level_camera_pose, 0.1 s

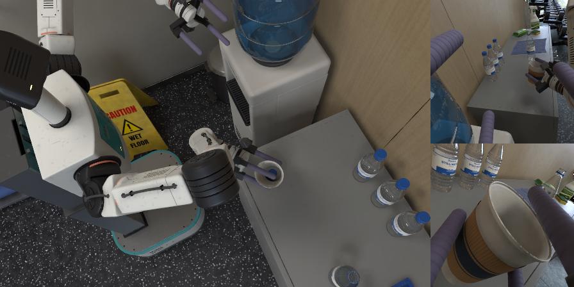R 50 1079 303, 89 9 -45, -7 -94 -32, 82. L -97 827 649, 65 7 -76, -76 1 -65, 116. Camera 2083, -11 93 36, 99 12 0
R513770326589509455493406468082 L476707412565507424424501435116

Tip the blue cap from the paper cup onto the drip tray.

R507771338594509466493409458082
